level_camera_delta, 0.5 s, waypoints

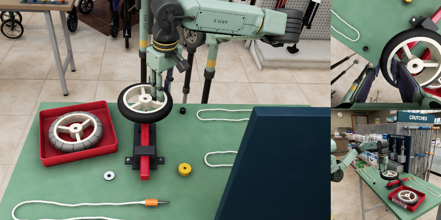R 21 541 666, 0 100 0, -75 0 -66, 27. Camera 670, 4 68 73, 100 -6 0

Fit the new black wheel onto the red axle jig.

R500534500500500501491
